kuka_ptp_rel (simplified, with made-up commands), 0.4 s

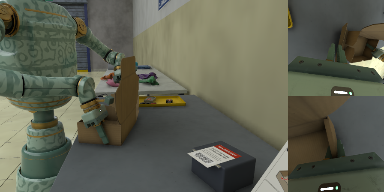R joints 48 43 -75 107 56 -82 82, 460 -185 21, 39 5 -92, 15 -99 1, 9. L joints 22 60 -45 132 64 -70 91, 374 189 106, 37 -39 -84, 12 -88 47, 10. Torso joints 369. Base. Camera 826 -831 353, -31 92 -23, 95 32 0

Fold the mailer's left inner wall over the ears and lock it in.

R: PTP_REL {A1 0.00, A2 -0.02, A3 0.00, A4 0.04, A5 0.00, A6 -0.08, A7 0.06}
R: GRIP(4.8)
L: PTP_REL {A1 11.18, A2 -10.49, A3 -5.34, A4 -5.33, A5 12.72, A6 -12.08, A7 3.11}
L: GRIP(80.3)
